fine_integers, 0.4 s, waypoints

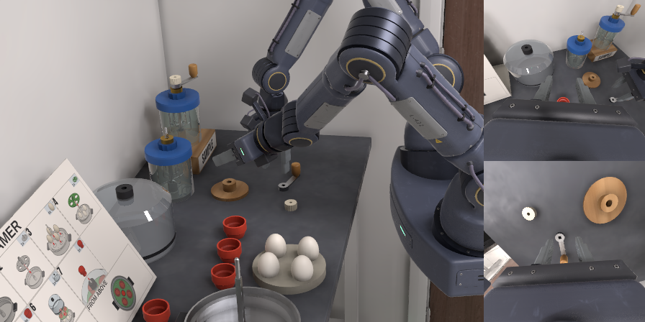R 408 -265 66, 0 0 -100, 80 -60 0, 44. L 511 -71 202, 63 -57 -53, -67 -74 0, 46. Base. Camera 479 1388 951, 0 -89 -47, -100 3 -7
40773,-26454,6626,-28084,-14075,-2,4385,51079,-7091,20174,23121,-8962,12803,4640,0,0,0

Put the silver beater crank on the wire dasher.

39041,-26365,5585,-27627,-14956,-15,4385,51081,-7083,20173,23122,-8960,12807,4639,-2,-2,-5
